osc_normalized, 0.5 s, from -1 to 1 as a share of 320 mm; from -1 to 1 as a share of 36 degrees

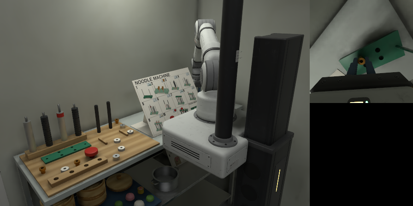R 538 -475 48, 0 -1 -100, -62 -78 0, 23. Base. Camera -465 773 594, 70 -62 -35, -67 -74 -3

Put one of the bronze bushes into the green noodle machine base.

[-0.001, 0.000, -0.015, 0.000, 0.000, 0.000, 1.00, 0.000, 0.000, 0.000]
